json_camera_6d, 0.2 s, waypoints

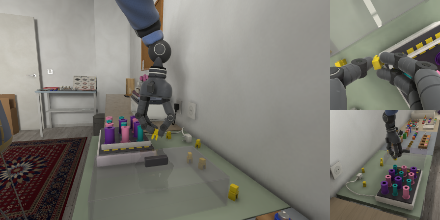R -44 67 606, -10 99 9, -96 -12 24, 6, tips 0 -31 176, 15 -1 169, -15 -5 166. Base. Camera 301, 4 -98 -18
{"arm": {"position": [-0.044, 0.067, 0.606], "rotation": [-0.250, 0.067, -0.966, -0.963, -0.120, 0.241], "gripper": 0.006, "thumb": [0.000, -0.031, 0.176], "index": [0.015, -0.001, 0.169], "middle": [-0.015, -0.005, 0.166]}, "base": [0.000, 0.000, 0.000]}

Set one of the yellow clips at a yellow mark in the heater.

{"arm": {"position": [-0.053, 0.067, 0.605], "rotation": [-0.091, 0.108, -0.990, -0.990, -0.115, 0.079], "gripper": 0.000, "thumb": [0.000, -0.022, 0.174], "index": [0.015, -0.010, 0.163], "middle": [-0.015, -0.006, 0.166]}, "base": [0.000, 0.000, 0.000]}
